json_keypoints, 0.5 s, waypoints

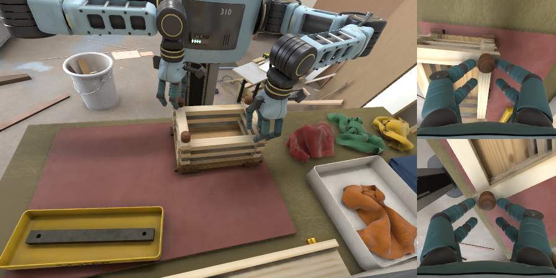R 302 -137 159, 0 0 -100, 90 -43 0, 33, tips 19 -25 131, 19 25 131, -19 24 131, -19 -24 131. L 449 93 157, 0 1 -100, 99 10 0, 33, tips 19 25 131, 19 -25 131, -19 -24 131, -19 24 131. Base. Camera 790 -162 551, -62 20 -76, 17 98 12
{"right": {"points": [301.0, -136.9, 278.5, 277.4, -125.4, 158.4, 325.6, -148.1, 158.6], "thumb": [18.9, -24.9, 131.0], "index": [18.6, 24.5, 131.2], "middle": [-18.6, 24.2, 131.4], "ring": [-18.6, -24.1, 130.8]}, "left": {"points": [449.2, 92.3, 277.3, 475.5, 96.0, 157.3, 422.6, 90.6, 157.3], "thumb": [18.8, 24.7, 130.7], "index": [18.6, -24.7, 131.3], "middle": [-18.6, -23.9, 130.6], "ring": [-18.6, 24.2, 130.6]}, "base": [0.0, 0.0, 0.000]}

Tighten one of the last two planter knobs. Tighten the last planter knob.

{"right": {"points": [301.7, -135.8, 278.1, 286.0, -128.1, 158.0, 318.3, -143.4, 158.1], "thumb": [18.9, -13.9, 131.0], "index": [18.6, 14.5, 131.2], "middle": [-18.6, 18.2, 131.3], "ring": [-18.6, -14.2, 130.8]}, "left": {"points": [449.3, 92.4, 277.2, 468.8, 95.3, 157.1, 429.2, 91.4, 157.2], "thumb": [18.8, 14.7, 131.7], "index": [18.6, -19.7, 131.3], "middle": [-18.6, -13.9, 131.7], "ring": [-18.6, 14.2, 131.6]}, "base": [-0.1, -0.1, 0.000]}
